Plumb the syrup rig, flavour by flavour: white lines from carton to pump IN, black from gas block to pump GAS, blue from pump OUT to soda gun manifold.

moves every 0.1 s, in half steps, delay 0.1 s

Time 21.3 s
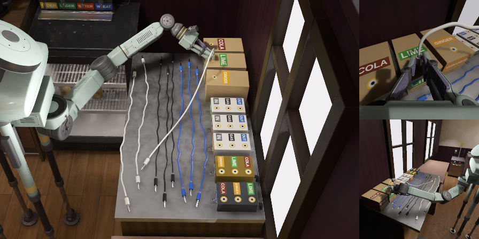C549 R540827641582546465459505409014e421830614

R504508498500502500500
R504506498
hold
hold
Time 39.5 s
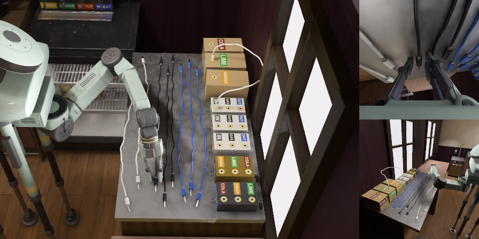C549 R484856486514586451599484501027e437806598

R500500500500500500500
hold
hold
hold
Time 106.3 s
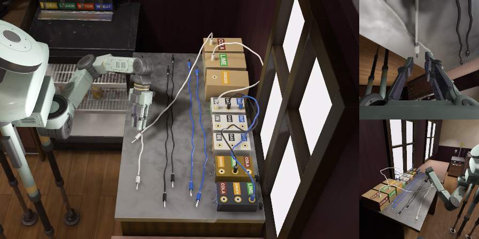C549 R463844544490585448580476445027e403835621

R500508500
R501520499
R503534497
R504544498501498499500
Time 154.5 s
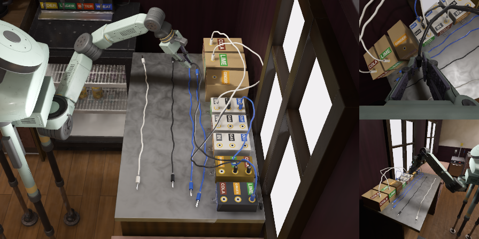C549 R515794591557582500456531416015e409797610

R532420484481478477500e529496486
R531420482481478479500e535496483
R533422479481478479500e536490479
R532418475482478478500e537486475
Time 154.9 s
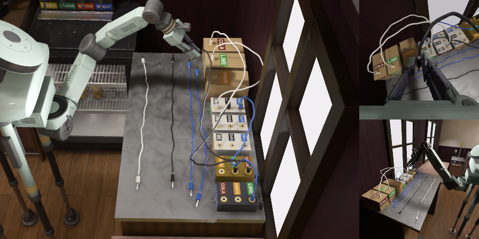C549 R521778587568573499472525407015e414795607

R534420469484476479500e544486468
R539424462484474482500e550482459
R542430452484474482500e557482452
R544440442484474482500e554484449
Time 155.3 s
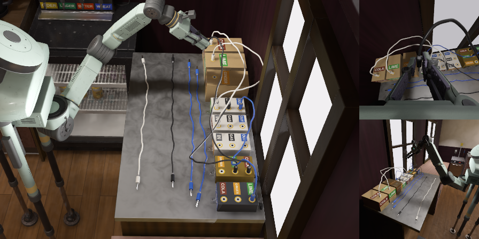C549 R529761580577563504493515401015e423791599

R545462432485474483500e555494450
R545484427488474486500e552502453
R543510422488474486500e555516459
R539530421488474489500e551522463
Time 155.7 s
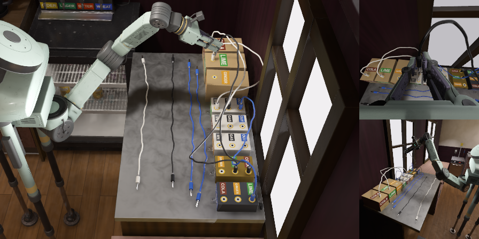C549 R538754565582555513513504401015e436789588

R535548423490474490500e542520468
R530558424491472492500e534516469
R528572430494472492500e536522471
R524580434496472493500
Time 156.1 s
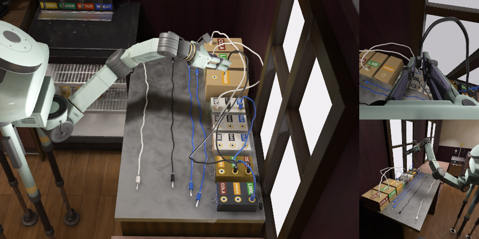C549 R546765548582550527534495406015e445793581

R518584446496472496500
R514586453497472497500
R509592464500474497500e525518474
R505594474503474497500e522518477
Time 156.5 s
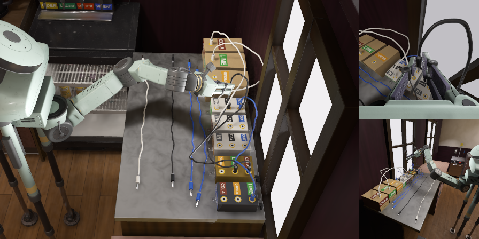C549 R549784537577548543552492415015e453798573

R502596486504472498500
R504600493507472501500
R506602503510474501500e519526480
R509598514510476501500e514516483
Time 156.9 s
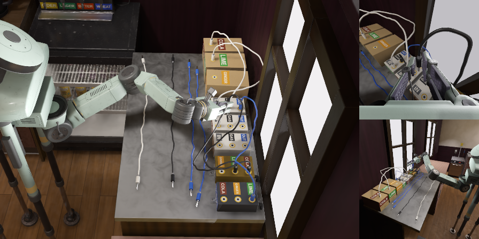C549 R550806534567544560569495427015e458804568

R516588524508482500500e508508488
R522580532507486501500e504510496
R525564535e503512503
R526550533e503522511
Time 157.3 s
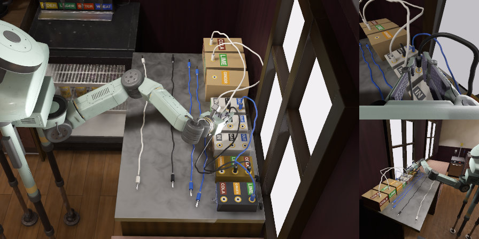C549 R555826541558540571578500437015e460807566

R521532525e503516508
R513520515e502514507
R504508507500500500500e500504503
Re501500499
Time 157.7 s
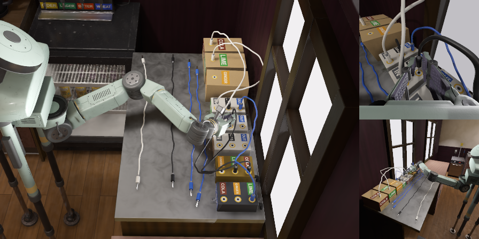C549 R558831545558540571577500437015e461810567

hold
hold
hold
R500500500
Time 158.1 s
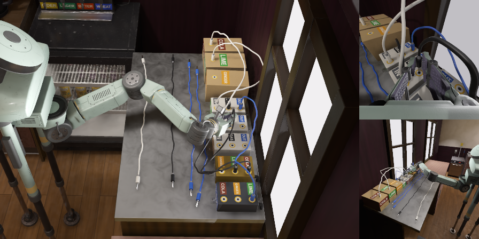C549 R558831545558540571577500437015e461810567

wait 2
R499504499499500499500
R499510499
R499516499500500497500
R499520499
R500526500e499504504
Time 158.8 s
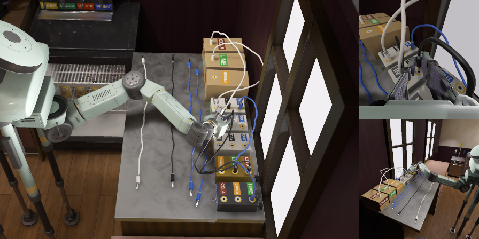C549 R558833544558540571577499437015e461811568

R501530501499500501500e499492499
R503534500497500503500e500496497
R503542500493500504500
R501546501
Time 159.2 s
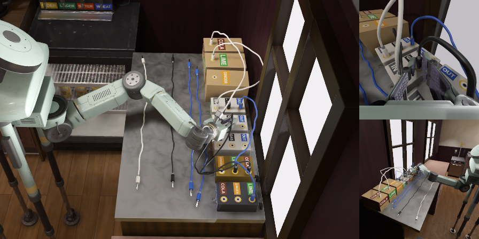C549 R558838545559540571577498437015e461811567

R503542503495502506500
hold
R501528501496500507500
R501520501499500507500
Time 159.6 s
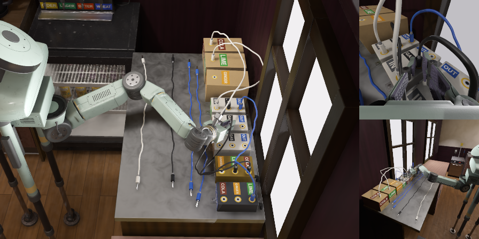C549 R558841545559540570577497436015e461812568

R500510500500500506500
R500508500
hold
R500508500500500503500
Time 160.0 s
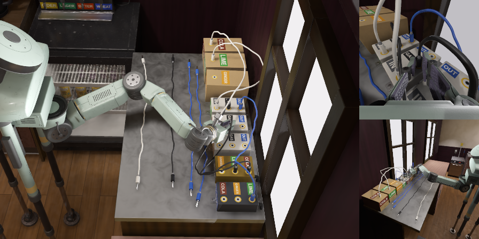C549 R558841545559541570577497436015e461812568

hold
R500508500500500503510
R500506500499500501509
R500504500
R498500496
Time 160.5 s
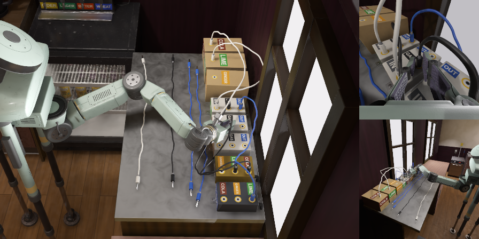C549 R558841545559541570577497436020e461812568

R494496489500500500500
R484484476
R474470467
R465458459
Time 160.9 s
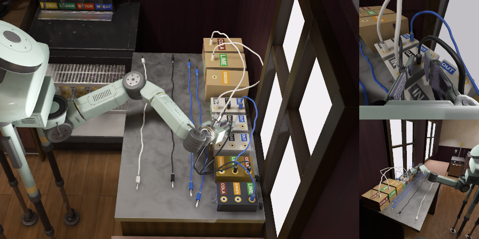C549 R555839541559541570577497436024e461811568

R459446450
R459436447499500501500
R459426447
R463434454495500506500
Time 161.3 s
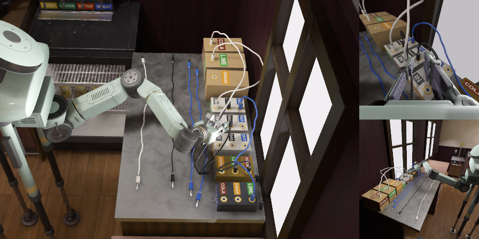C549 R547827530559541569577497436024e460805564

R468446458489500509500
R473466461482500513500
R478484462477500519500
R479496461474500522500
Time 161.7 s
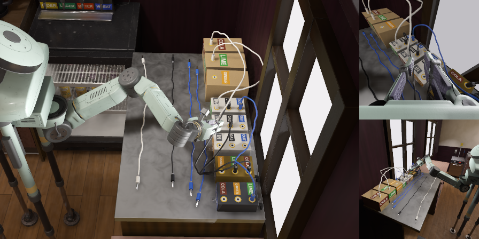C549 R540816521556553564577496436024e460799559

R479500464472500523500
R478502462471500522500e502492483
R478504462471498522500e498486482
R478504460472496521500e499486477
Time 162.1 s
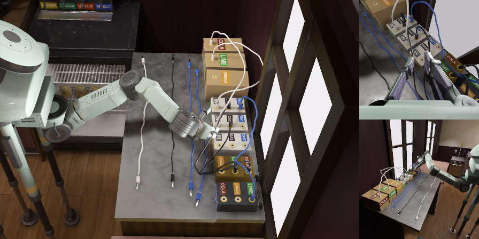C549 R535816513545574550578496437024e461799555

R478504460472494521503e499490480
R475504460471492519500e500490483
R475506460471492519500e501496484
R475508460471492519500e502500486
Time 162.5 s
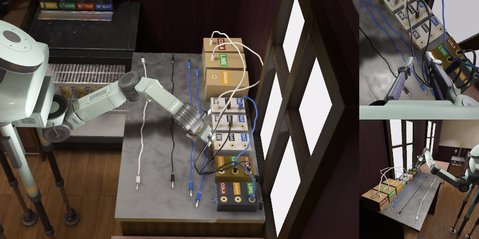C549 R530817504530589535581495442027e461796550

R475510457471490519500e504506490
R473514458471488516500e508512494
R475514460472486515500
R475518460472484515500e504516507
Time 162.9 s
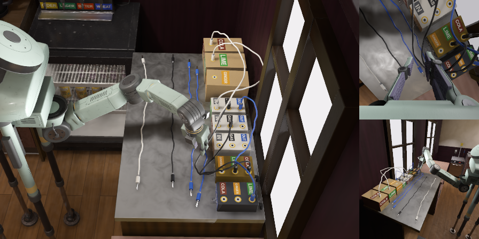C549 R524820494514598514587494451027e462798548

R473520458471484514500e502510516
R473522461471484511500e502516527
R475522465471482511500e504526531
R475528468471482508500
